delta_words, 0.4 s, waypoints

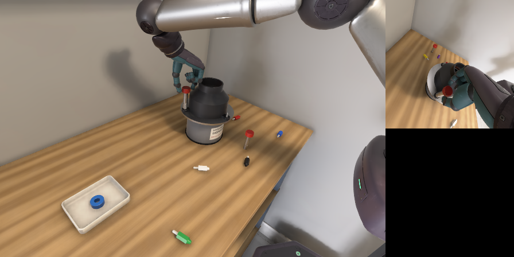R 4 287 622, 1 100 2, 84 -2 55, 21, tips 15 22 125, 15 72 126, 7 43 74, -10 40 66, -21 39 59. Base. Camera 483, 5 58 81, 100 -8 0

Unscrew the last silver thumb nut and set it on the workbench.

R right 1 up 1 near 2 cw 1 close 5t500507500i501493500m500500500r500500499l500500500 B500500500
